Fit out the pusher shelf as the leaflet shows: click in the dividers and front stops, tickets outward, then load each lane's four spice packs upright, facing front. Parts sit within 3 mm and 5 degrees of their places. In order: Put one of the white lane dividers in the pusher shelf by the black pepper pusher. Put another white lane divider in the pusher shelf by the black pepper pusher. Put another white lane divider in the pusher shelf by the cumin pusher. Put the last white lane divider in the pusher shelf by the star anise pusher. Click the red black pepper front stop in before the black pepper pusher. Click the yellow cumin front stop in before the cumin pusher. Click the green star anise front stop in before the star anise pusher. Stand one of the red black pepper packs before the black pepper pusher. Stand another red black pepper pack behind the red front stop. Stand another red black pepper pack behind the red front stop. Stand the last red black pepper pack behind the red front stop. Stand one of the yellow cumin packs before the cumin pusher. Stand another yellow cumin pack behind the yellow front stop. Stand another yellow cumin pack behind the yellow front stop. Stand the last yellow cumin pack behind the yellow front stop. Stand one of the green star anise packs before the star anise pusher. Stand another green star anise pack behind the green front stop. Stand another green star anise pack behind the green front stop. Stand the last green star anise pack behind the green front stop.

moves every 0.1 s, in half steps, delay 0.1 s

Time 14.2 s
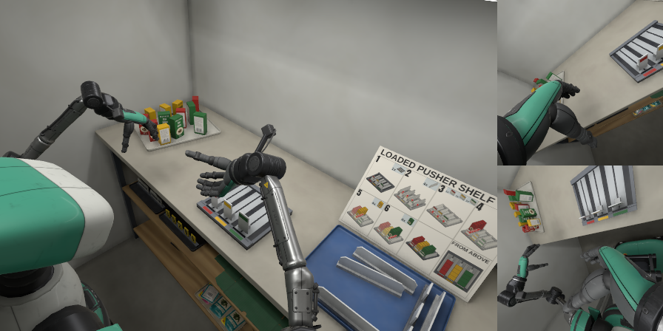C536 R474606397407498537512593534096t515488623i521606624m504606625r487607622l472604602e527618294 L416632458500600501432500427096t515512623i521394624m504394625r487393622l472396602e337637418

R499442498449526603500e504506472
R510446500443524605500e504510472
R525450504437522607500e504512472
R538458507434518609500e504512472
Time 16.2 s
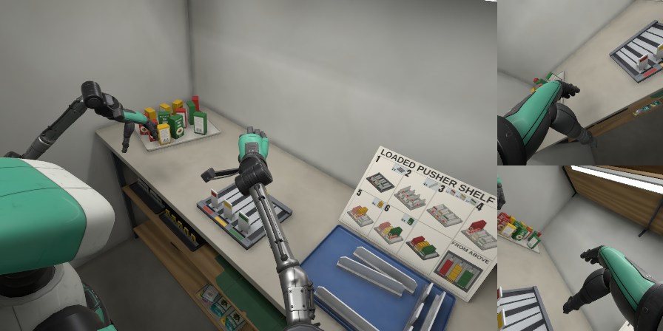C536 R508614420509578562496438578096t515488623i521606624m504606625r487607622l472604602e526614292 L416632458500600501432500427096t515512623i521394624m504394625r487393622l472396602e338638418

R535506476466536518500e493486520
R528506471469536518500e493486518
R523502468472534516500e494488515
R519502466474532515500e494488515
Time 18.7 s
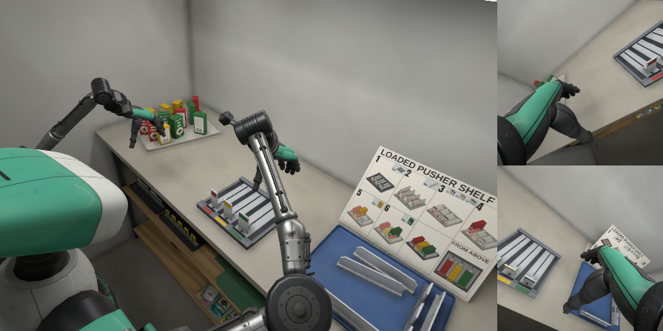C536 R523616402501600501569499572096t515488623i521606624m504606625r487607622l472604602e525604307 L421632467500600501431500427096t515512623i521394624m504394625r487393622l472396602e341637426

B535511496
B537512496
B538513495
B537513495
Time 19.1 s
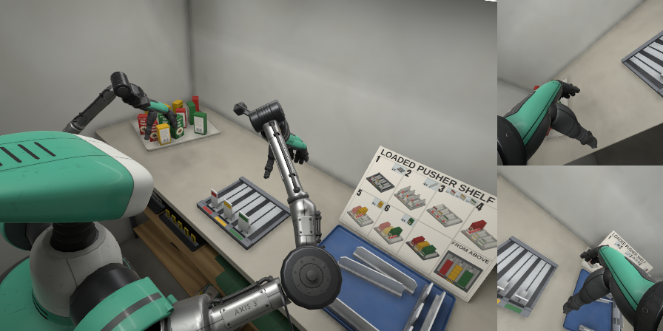C536 R531616415501600501570499571096t515488623i521606624m504606625r487607622l472604602e531604320 L430632481500600501431500428096t515512623i521394624m504394625r488393622l472396602e349637441

B535512496
B533511496
B530509496
B525508497
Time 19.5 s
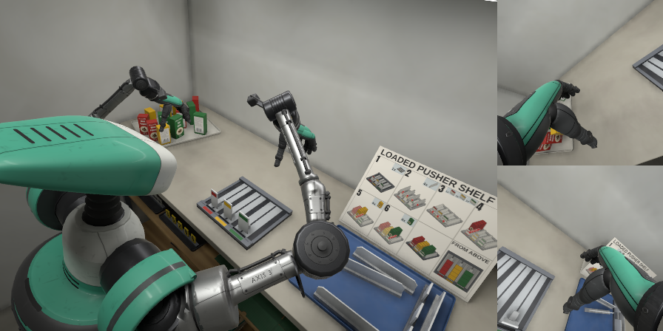C536 R539616428501600501571499570096t515488623i521606624m504606625r487607622l472604602e538604333 L439632495500600500430500429096t515512623i521394624m504394625r487393622l472396602e358637456

B519507498
B513505499
B507502499
hold
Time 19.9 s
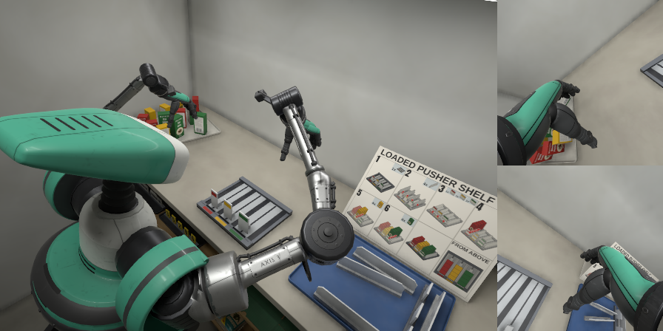C536 R543616435501600501571499570096t515488623i521606624m504606625r487607622l472604602e542604340 L443633503500600500429500429096t515512623i521394624m504394625r487393622l472396602e363637465

hold
hold
hold
hold
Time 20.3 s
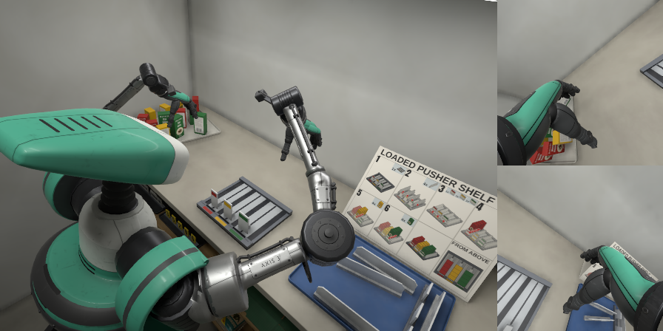C536 R543616434501600501571499570096t515488623i521606624m504606625r487607622l472604602e542604341 L444632502500600501429500429096t515512623i521394624m504394625r487393622l472396602e363637465

hold
Ri501500500r500489501l500498501
Ri502500500m501500500r500458494l502476507
Rm502500500r502436467l506446496
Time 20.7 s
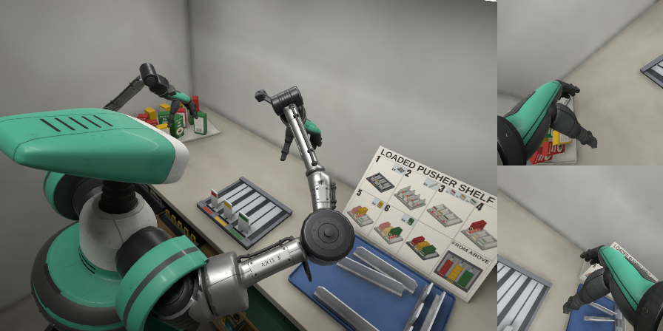C536 R543616434501600501571499570096t515488623i522606624m504606625r488600622l472603603e542604341 L444632502500600501429500429096t515512623i521394624m504394625r488393622l472396602e363637465

Ri502500500m502500500r503448447l507438468
Rr502475453l504461454
Rl502487465
Rr500500493l501500485
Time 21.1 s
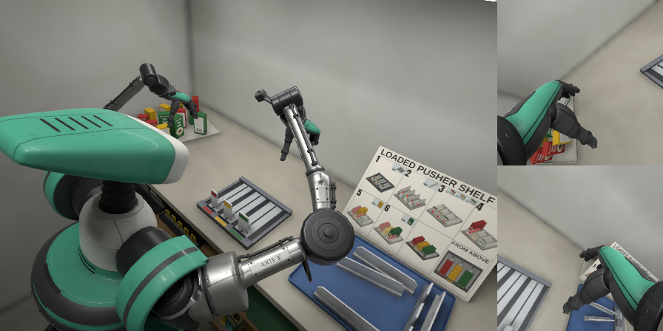C536 R543616434501600501571499570096t515488623i524605624m506606625r490540571l478538570e542604341 L443632502500600501429500429096t515512623i521394624m504394625r487393622l472396602e363637465

Ri500498501m500499500r500501497l501500494
R510506490500498500500t500506501i500491501m500494500
R526520475t500511501i500486501m500488500
R543532458500496500500t500512501i500488500m500488500
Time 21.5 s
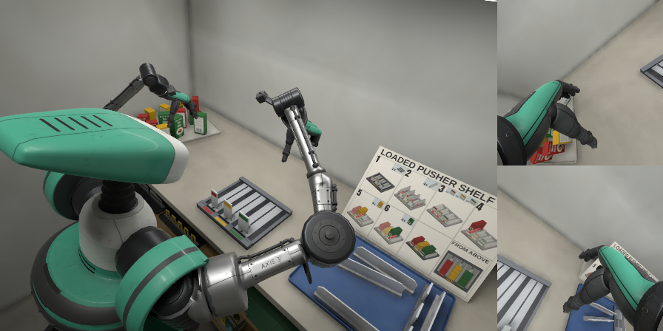C536 R545617433501600501571499571095t515491624i524599626m506603625r490540566l479539561e543605340 L443632502500600500429500429096t515512623i521394624m504394625r487393622l472396602e363637465

R555542447500492500500t500513500i500490499m500488500
R562548439500492500500t500513500i500489500m500488500
R563550438498492501500t500513500i500488500m500488500e511536424
R562550439498492501500t500513500i500487500m500488500e505532426
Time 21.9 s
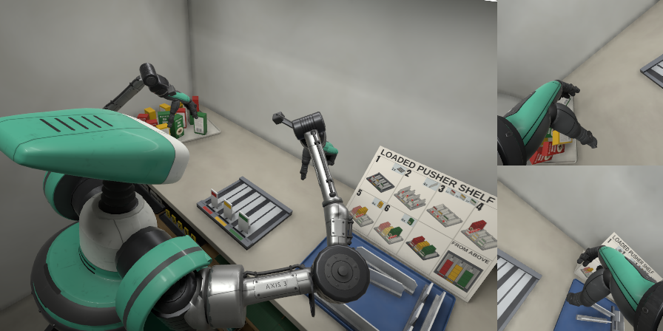C536 R557627421501600501567499574063t515507624i524584625m506587625r490541566l479539560e547612327 L444632502500600500429500429096t515512623i521394624m504394625r488393622l472396602e363637465

R561550437500492500500t500511500i500488500m500488500e499528426
R559550436500492500500t500510500i500488500m500488500
R559548436499492498500t500509500i500495500m500489500
R559548436499492498500t500508500i500495500m500495500
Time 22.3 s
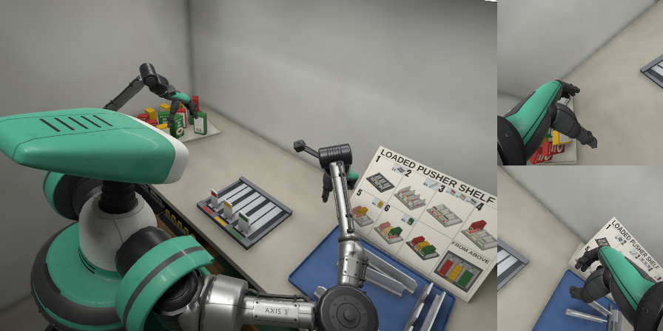C536 R570638407501600500562499578035t515520624i524569625m506572625r490541566l479539560e547619311 L443632502500600500429500429096t515512623i521394624m504394625r487393622l472396602e363637465

R559548436500494500500t500503500i500498500m500496500
R559548436500494500500t500503500
R558548434500492500500t501508498i499495499m500494498r500500499l500501498
R557550433500492500500t500502500i500499500m500499500r500499500l500500499
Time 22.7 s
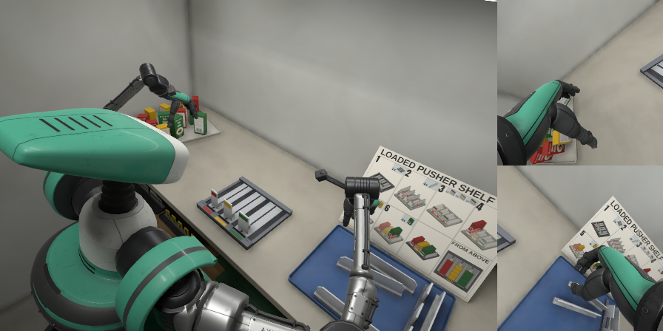C536 R583649393501600500558499581025t515526624i524566625m506567625r490541566l479539560e544624298 L443632502500600500429500429096t515512623i521394624m504394625r488393622l472396602e363637465

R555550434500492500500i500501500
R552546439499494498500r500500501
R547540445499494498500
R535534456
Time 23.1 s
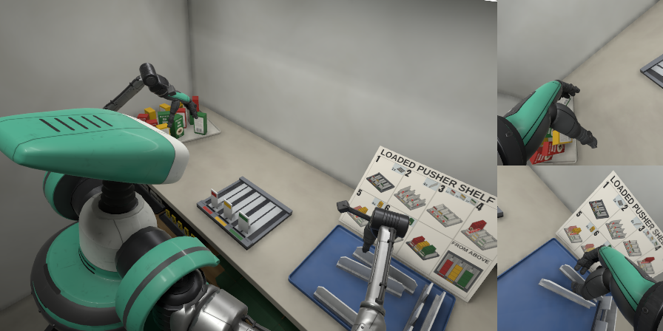C536 R595659380502600499553500585023t515528624i524566625m506566625r490540566l478539559e540627289 L444632502500600501429500429096t515512623i521394624m504394625r487393622l472396602e363637465

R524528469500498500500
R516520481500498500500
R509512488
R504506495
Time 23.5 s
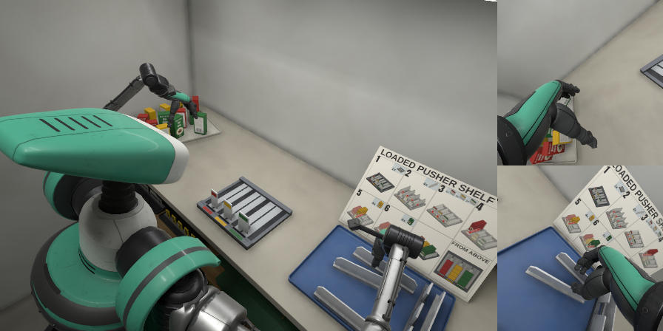C536 R600665374502600499551500586024t515528624i524567625m506566625r490540566l478539559e539628286 L444632502500600501429500429096t515512623i521394624m504394625r487393622l472396602e363637465

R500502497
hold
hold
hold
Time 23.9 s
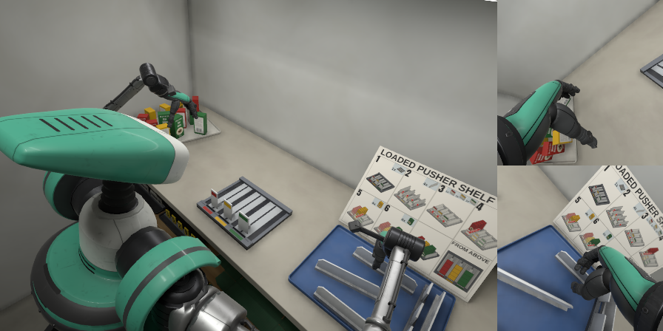C536 R601665373502600499551500586024t515528624i524567625m506566625r490540566l478539559e539628286 L444632502500600501429500429096t515512623i521394624m504394625r487393622l472396602e363637465

R500476500
R500452500
R500436500
R500434500e507486512
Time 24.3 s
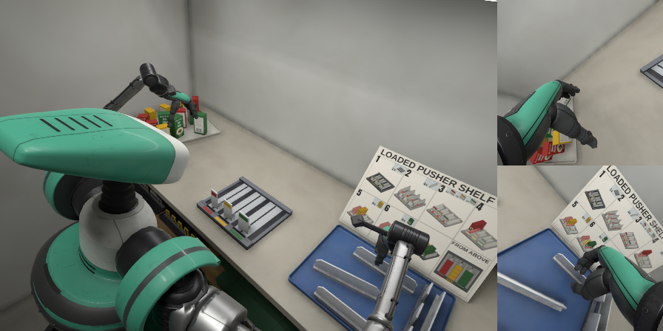C536 R601659373502600499551500586024t515528624i524567625m506566625r490540566l478539559e539628286 L444632502500600501429500429096t515512623i521394624m504394625r487393622l472396602e363637465

R500442500e506486511
R500458500e504490509
R500480500e504494505
R500492500
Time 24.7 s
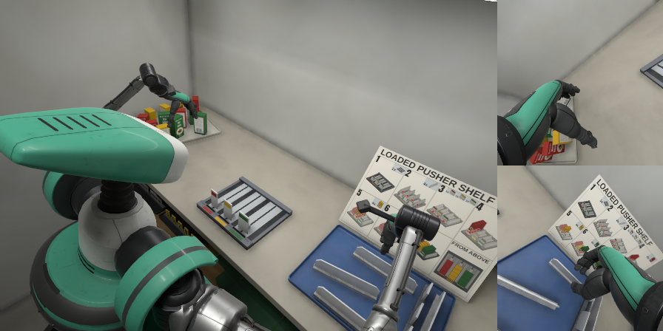C536 R600648373502600499551500586024t515528624i524567625m506566625r490540566l478539559e540625288 L443632502500600501429500429096t515512623i521394624m504394625r487393622l472396602e363637465

hold
R500498500
B500501499
B498507494
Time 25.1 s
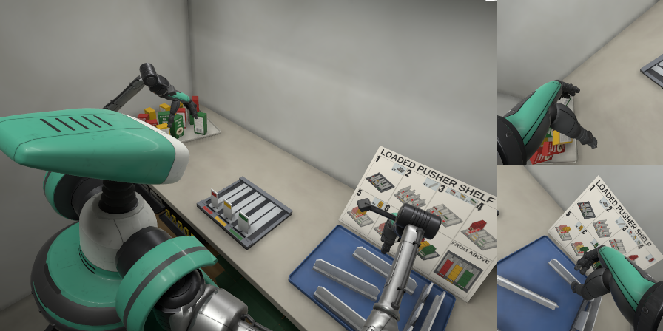C536 R601648373502600499551500586024t515528624i524567625m506566625r490540566l478539559e540625288 L444632502500600501429500429096t515512623i521394624m504394625r487393622l472396602e363637465

B494519484
B491529476
B490532473
B491527477
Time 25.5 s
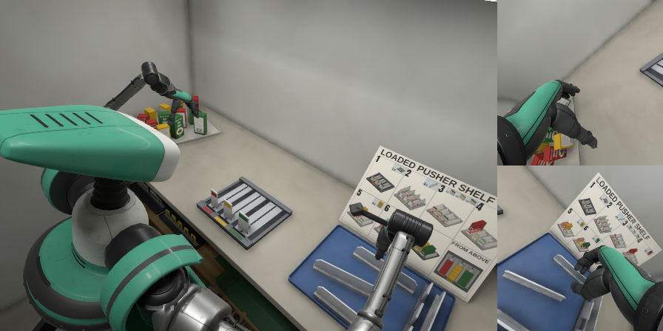C536 R593648368502600499556500583024t515528624i524567625m506566625r490540566l478539559e531625287 L443632505500600501425500433096t515512623i521394624m504394625r487393622l472396602e362637472

B494517485
hold
hold
hold
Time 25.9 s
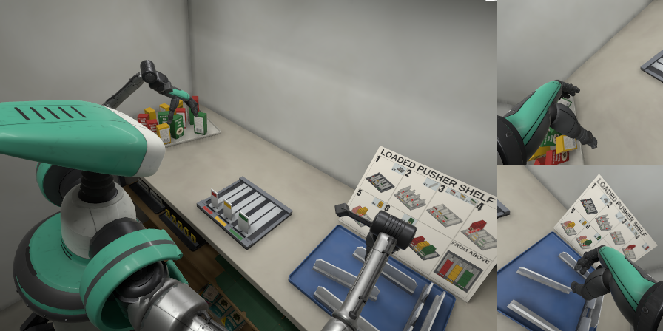C536 R588648365502600499559500581024t515528624i524567625m506566625r490540566l478539559e520625286 L443632508500600500423500436096t515512623i521394624m504394625r487393622l472396602e360637478

hold
hold
hold
hold
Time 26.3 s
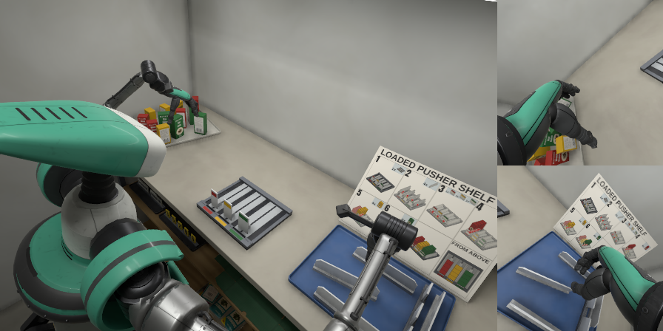C536 R588647365502600499559500581024t515528624i524567625m506566625r490540566l478539559e520625286 L443632508500600500423500436096t515512623i521394624m504394625r487393622l472396602e360637478

hold
R494524505500496500500
R485548514501492502500
R482566516501490502500
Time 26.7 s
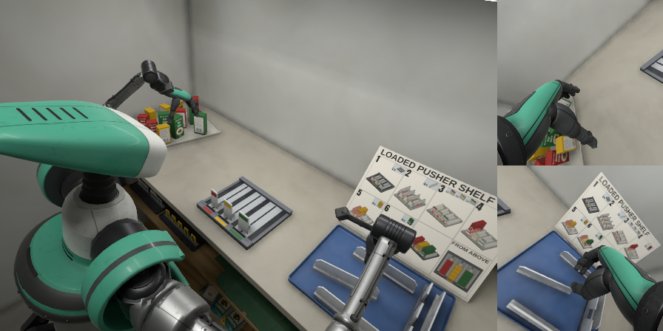C536 R587651366502600499557500582024t515528624i524567625m506566625r490540566l478539559e520625286 L443632507500600501423500436096t515512623i521394624m504394625r487393622l472396602e360637478

R484568515501490502500
R486560511501492502500
R489544508500494500500
R494526505
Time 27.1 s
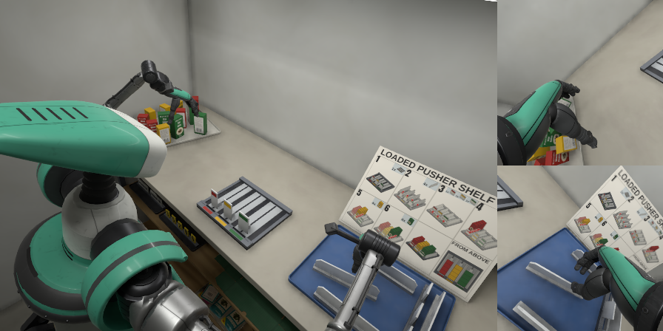C536 R584665369500600499552500586024t515528624i524567625m506566625r490540566l478539559e519628284 L443632508500600501423500436096t515512623i521394624m504394625r487393622l472396602e360637478

R497516502
R498508501
hold
hold
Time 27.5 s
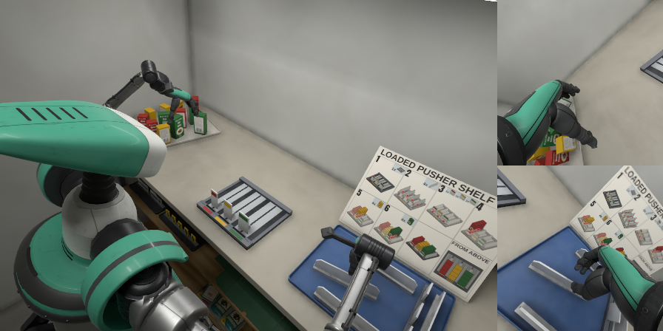C536 R583668369501600499551500586024t515528624i524567625m506566625r490540566l478539559e519628284 L443632508500600501423500436096t515512623i521394624m504394625r487393622l472396602e360637478

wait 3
R490502497501498502500
R482506496
R486518498
R494528499
R499532498
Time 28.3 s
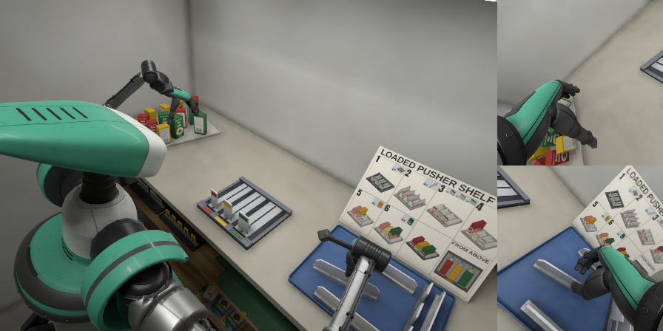C536 R581670369500600500550500586024t515528624i524567625m506566625r490540566l478539559e518628282 L443632507500600501423500436096t515512623i521394624m504394625r487393622l472396602e360637478

R500530500
R500522500
R499514498
R499510498
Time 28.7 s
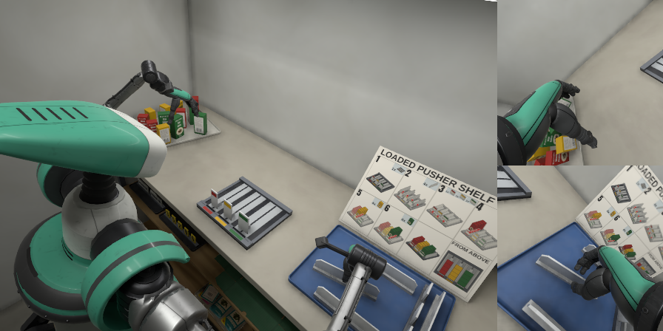C536 R581676369500600500550500587024t515528624i524567625m506566625r490540566l478539559e518629282 L443632508500600501423500436096t515512623i521394624m504394625r488393622l472396602e360637478

R500506500
hold
R500500500
hold
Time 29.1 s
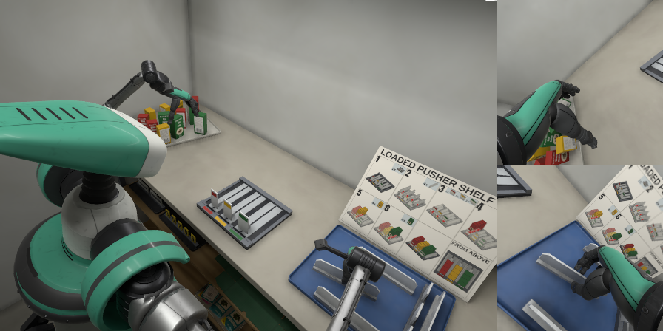C536 R581678369500600500550500587024t515528624i524567625m506566625r490540566l478539559e518630282 L443632508500600501423500436096t515512623i521394624m504394625r488393622l472396602e360637478

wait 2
Rt500506500i500495500m500495500
hold
Ri500495500m500495500
Rt500505500i500495500m500495500
Rt500504500i500495500m500495500
